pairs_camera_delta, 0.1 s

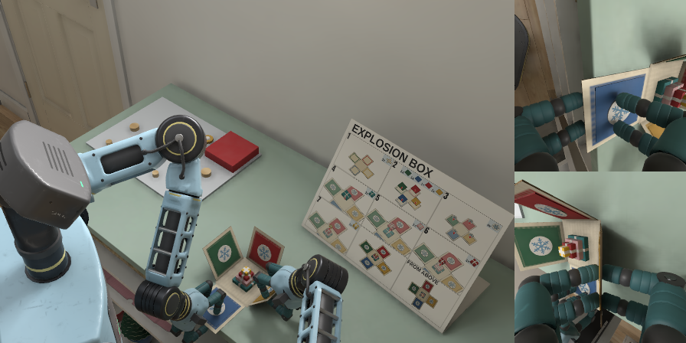R 27 265 1289, -45 31 84, 59 80 2, 0, tips 19 -6 108, 19 7 107, -19 7 108, -19 -6 108. L -109 321 1314, 36 36 86, 57 -81 10, 30, tips 19 23 109, 19 -23 109, -19 -23 109, -19 23 109. Base. Camera 1121, 0 -73 -68

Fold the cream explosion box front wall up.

R: position x=+0 y=+0 z=+0 rotation rx=-0.1 ry=+0.0 rz=+0.0 thumb thumb_x=+0 thumb_y=+8 thumb_z=-6 index index_x=+0 index_y=-11 index_z=-10 middle middle_x=+0 middle_y=-11 middle_z=-9 ring ring_x=+0 ring_y=+10 ring_z=-9 | L: position x=+3 y=-8 z=-2 rotation rx=+0.0 ry=+0.1 rz=+0.0 index index_x=+0 index_y=+0 index_z=+0 middle middle_x=+0 middle_y=+0 middle_z=+0 ring ring_x=+0 ring_y=+0 ring_z=+0 | base forward=+0 left=+0 turn_left=+0.0
